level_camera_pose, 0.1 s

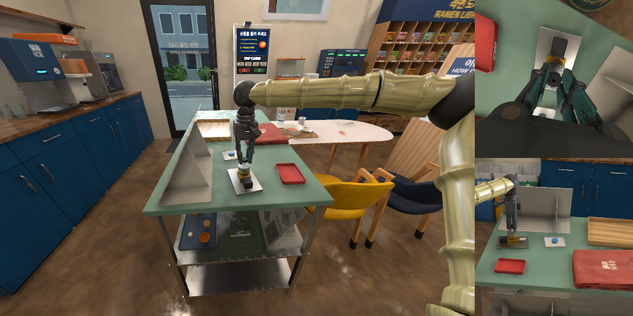R 28 318 538, 0 100 0, -98 0 -18, 23. Camera 440, 0 51 86, 100 0 0
R507579385500600500402500482023

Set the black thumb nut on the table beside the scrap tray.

R511574386500600500400500497013
